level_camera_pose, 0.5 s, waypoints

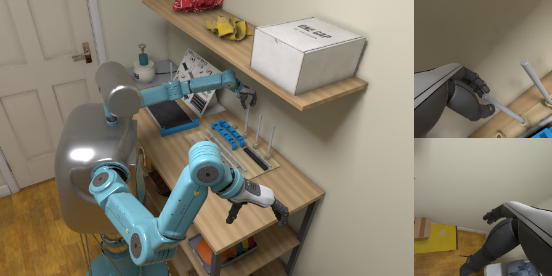R 135 610 471, 9 100 0, 100 -9 -2, 96, tips 15 -12 123, 21 106 124, 4 106 125. L 249 900 1421, 12 99 8, -84 14 -52, 25, tips 15 -27 124, 24 -67 125, 7 -67 126. Base. Camera 1122, 2 62 78, 100 -4 0
R534652368509600500600491498096t500500500i500500500m500500500 L562725605512599508416514448025t500500500i500500500m500500500 B500500500

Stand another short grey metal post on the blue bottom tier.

L562730605512599508416514448025i500501500m500501500
